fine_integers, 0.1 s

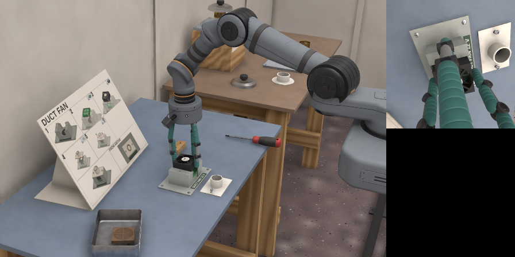R 640 -63 885, -7 -1 -100, -86 -50 7, 70. Base. Camera 2 1384 1792, 35 -82 -45, -91 -40 2
64018,-6274,88501,26822,-15527,-920,6981,0,0,0

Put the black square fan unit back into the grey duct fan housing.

64216,-6297,88301,26925,-15582,-853,6102,2,2,-2
